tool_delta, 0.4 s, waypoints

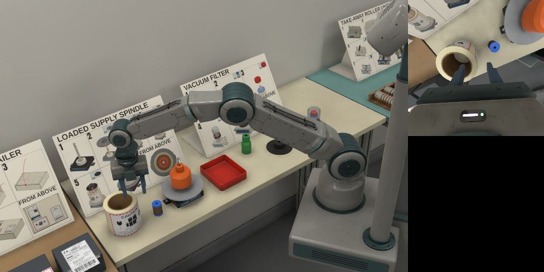R -301 998 1169, 0 100 -1, 98 0 20, 50. Base. Camera 1133, -4 56 82, 100 8 0

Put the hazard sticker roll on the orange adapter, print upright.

R495494546500500500500 B500500500
